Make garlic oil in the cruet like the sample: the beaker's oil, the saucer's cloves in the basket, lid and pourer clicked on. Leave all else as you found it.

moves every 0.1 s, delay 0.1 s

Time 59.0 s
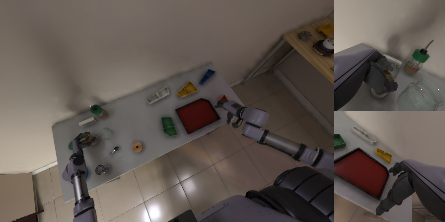C569 R580689320500600500456500590096t515488623i526605624m505606625r484606622l460602603e638607240 L379709287538560570588500452036t516482624i522435625m505427625r487423622l467430610e432650184

L500499500
L500491499
L500482500
L500479501499501503500r500503499
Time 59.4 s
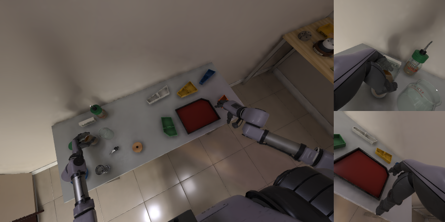C569 R580689320500600500456500590096t515488623i526605624m505606625r484606622l460602603e638607240 L379705286539560570588500452036t515482624i522435625m505427625r486423622l467430610e432650182

L500481500497503506500t501476495i499513496
L502484499495504509500t502473494i499514496m500508498r500504499l500503499
L503485498494505512500t502469492i499516495m500509497l500503499
L504488499494504512500t502468491i499517494
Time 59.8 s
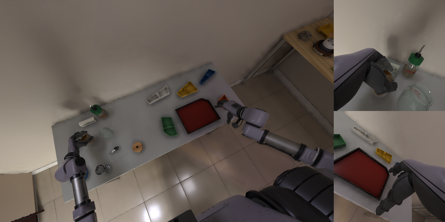C569 R580689320500600500456500590096t515488623i526605624m505606625r484606622l460602603e638607240 L379698286534569564584507447035t515481624i522435625m505427625r487423621l467430609e434650180

L504492499495503509500l500503500
L502495500497502505500i499516495l500503500
hold
hold
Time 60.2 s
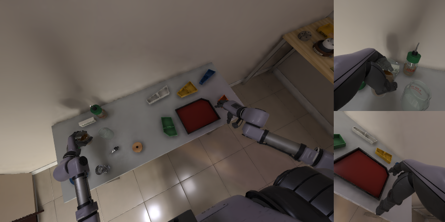C569 R580689320500600500456500590096t515488623i526605624m505606625r484606622l460602603e638607240 L380697285530575559582512444035t515481623i522435624m505427625r487423621l467430609e436651179

hold
L502500501498500505500
L505501502496500509500
L508502503494500512500
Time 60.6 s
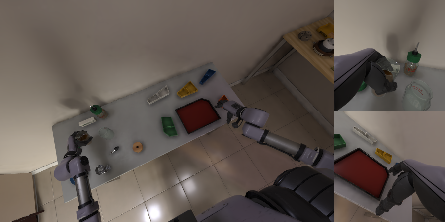C569 R580689320500600500456500590096t515488623i526605624m505606625r484606622l460602603e638607240 L381697286525579557581515443035t515481623i522435624m505427625r487423621l467430609e438652180

L508502504493500514500
L508500504493500515500
L509500504493500515500
L509500504493500515500
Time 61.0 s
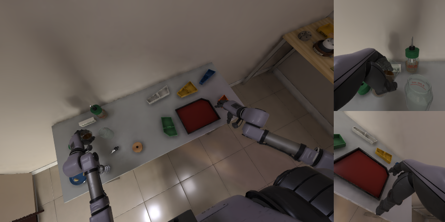C569 R580689320500600500456500590096t515488623i526605624m505606625r484606622l460602603e638607240 L384698287507588548577526441035t515481623i522435624m505427625r487423621l467430609e447654185

L509500505493500516500
L508499505493500515500
L508499504493500515500
L508499504493500515500
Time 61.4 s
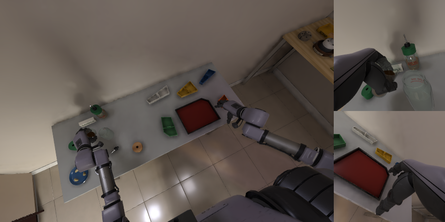C569 R580689320500600500456500590096t515488623i526605624m505606625r484606622l460602603e638607240 L387698289487592538570536438035t515481623i522435624m505427625r487423621l467430609e456655189

L507499503493500515500t503465489i498518494m500511497l500502500
L505498503494500513500
L504499502495500510500
L502499501497501507500
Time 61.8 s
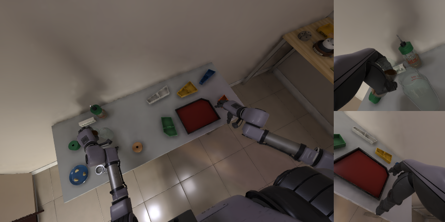C569 R580689320500600500456500590096t515488623i526605624m505606625r484606622l460602603e638607240 L388698289470591530563542435034t515481623i522435624m505428625r487423621l467429609e461655192

L502499501498501505500
L501499500498500505500
L501499501498500505500
L500499500497500505500
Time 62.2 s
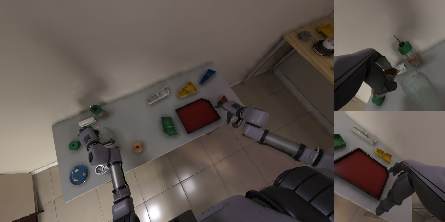C569 R580689320500600500456500590096t515488623i526605624m505606625r484606622l460602603e638607240 L389697290464589527559544433034t515481623i522435624m505428625r487423621l467429609e462655192

L500498500497500505500
L500499500498500505500
L501499501498500505500
L501499500498500505500
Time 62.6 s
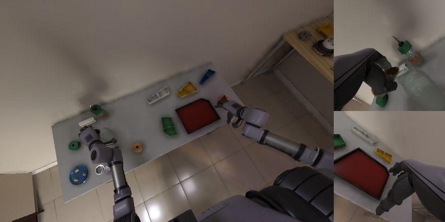C569 R580689320500600500456500590096t515488623i526605624m505606625r484606622l460602603e638607240 L389697289457587524556546431034t515481623i522435624m505428625r487423621l467429609e462655192

L501499501498500505500
L500499500497500505500
L500499500497500504500
L501499501498500504500
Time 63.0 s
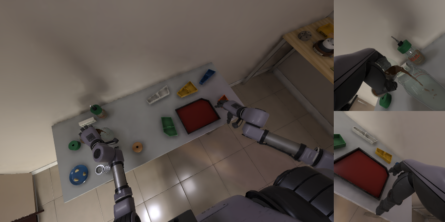C569 R580689320500600500456500590096t515488623i526605624m505606625r484606622l460602603e638607240 L389697289451585520553547429034t515481623i522435624m505428625r487423621l467429609e462655192

L501499501498500505500
L501498500498500505500
L501498500498500505500
L501499500497500505500
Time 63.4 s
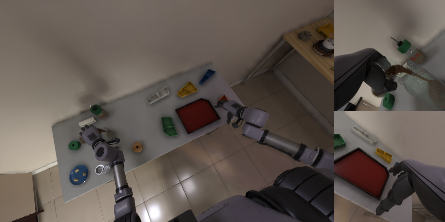C569 R580689320500600500456500590096t515488623i526605624m505606625r484606622l460602603e638607240 L389696290445582518550549428034t515481623i522435624m505428625r487423621l467429609e463655192

L500499501497500505500
L500499501498500505500
L501499500498500505500
L501499500498500505500
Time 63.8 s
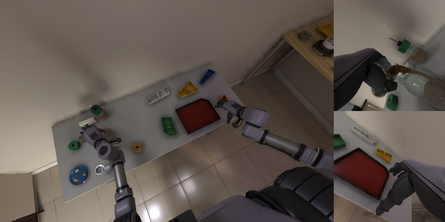C569 R580689320500600500456500590096t515488623i526605624m505606625r484606622l460602603e638607240 L389696290439578515546550426034t515481623i522435624m505428625r487423621l467429609e463655193

L501499501498500505500
L500498501497500505500
L501498500497500504500
L501499500498500504500
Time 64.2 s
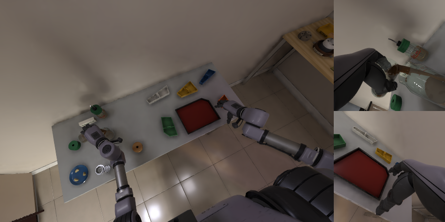C569 R580689320500600500456500590096t515488623i526605624m505606625r484606622l460602603e638607240 L389695290434574512543550424034t515481623i522435624m505428625r487423621l467429609e463654193

L501499500498501505500
L501499501498501505500
L501499501498500505500
L501499501497500505500
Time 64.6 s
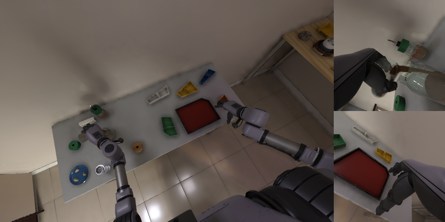C569 R580689320500600500456500590096t515488623i526605624m505606625r484606622l460602603e638607240 L389694290429570510539550423034t515481623i522435624m505428625r487423621l467429609e463654193

L501498501497500505500
L501498501497500506500
L502498501497500506500
L502498500497500507500
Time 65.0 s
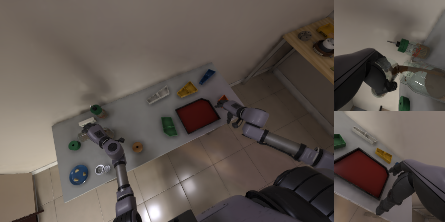C569 R580689320500600500456500590096t515488623i526605624m505606625r484606622l460602603e638607240 L390694290423564507534550420034t515481623i522435624m505428625r487423621l467429609e463654194

L502498500497500507500
L501498501497500507500
L501498501496500507500
L502498501496500507500
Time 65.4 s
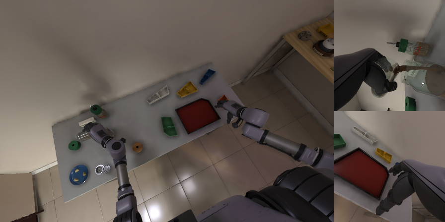C569 R580689320500600500456500590096t515488623i526605624m505606625r484606622l460602603e638607240 L390692290417556504529549418034t515481623i522435624m505428625r487423621l467429609e463654195

L502498501497500507500
L502498501497500508500
L501498501496500508500
L502499501496500507500
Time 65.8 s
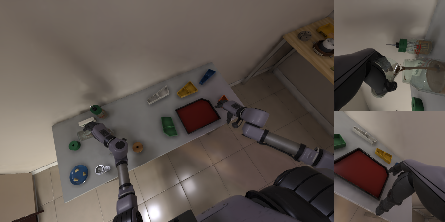C569 R580689320500600500456500590096t515488623i526605624m505606625r484606622l460602603e638607240 L391691290411546501524548415034t515481623i522435624m505428625r487423621l467429609e463654196

L502498501497500505500
L501499501499500503500
hold
hold
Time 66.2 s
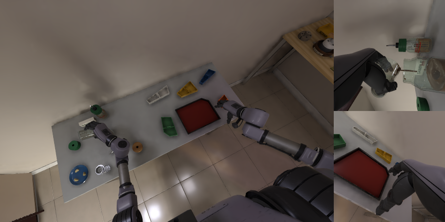C569 R580689320500600500456500590096t515488623i526605624m505606625r484606622l460602603e638607240 L391691291409542500521547414034t515481623i522435624m505428625r487423621l467429609e463654197

hold
hold
hold
hold
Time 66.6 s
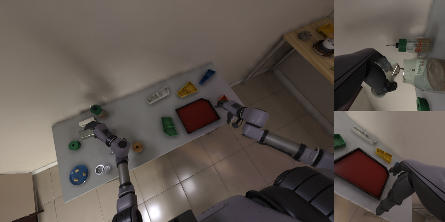C569 R580689320500600500456500590096t515488623i526605624m505606625r484606622l460602603e638607240 L391691291409542500521547414034t515481623i522435624m505428625r487423621l467429609e463654197

hold
hold
hold
hold
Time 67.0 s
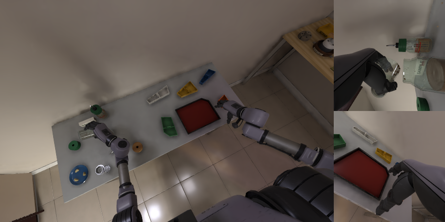C569 R580689320500600500456500590096t515488623i526605624m505606625r484606622l460602603e638607240 L391691291409542500521547414034t515481623i522435624m505428625r487423621l467429609e463654197

hold
L499501499502500496500
L497502499504500491500
L496502498506500487500
